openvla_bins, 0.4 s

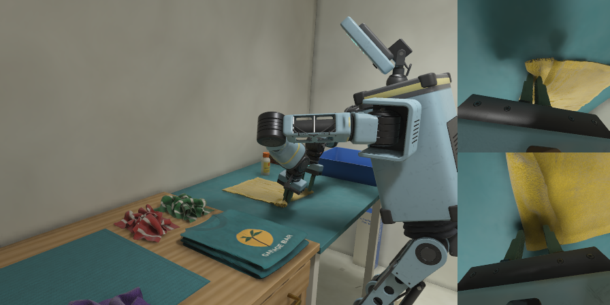R 357 163 1659, -20 97 15, -77 -25 58, 38. L 251 204 1530, -12 83 55, -75 -44 49, 6. Base. Camera 1381, 2 -97 -24

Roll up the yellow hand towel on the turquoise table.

127 139 131 119 130 117 88 128 128 128 128 128 128 9 128 128 128
